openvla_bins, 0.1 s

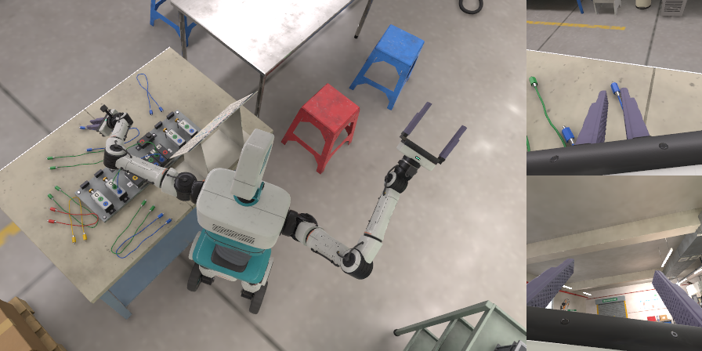R 581 -185 1420, 54 -81 -25, 84 53 11, 128. L -837 -247 2163, -81 0 59, 32 -84 44, 22. Base. Camera 1995, 10 -43 -90

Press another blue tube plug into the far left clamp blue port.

128 128 128 128 128 128 255 123 128 132 128 128 128 65 128 128 128
